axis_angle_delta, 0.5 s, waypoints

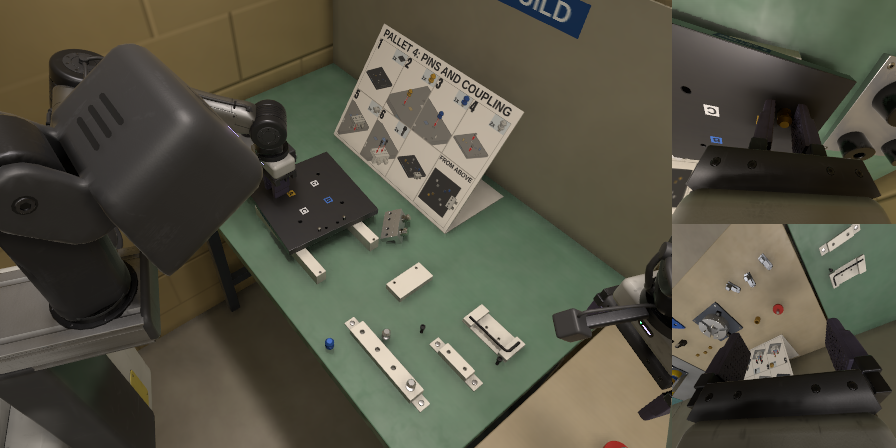R 624 -55 345, 0 0 -100, 0 100 0, 94. L 334 587 63, 0 0 -100, -38 93 0, 23. Base. Camera 258 -191 847, 17 62 -77, 96 -27 0

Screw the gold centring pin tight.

left position: 0.0 0.0 0.1; rotation: 0.00 0.00 1.00 63.7
base: 0.0 0.0 0.0
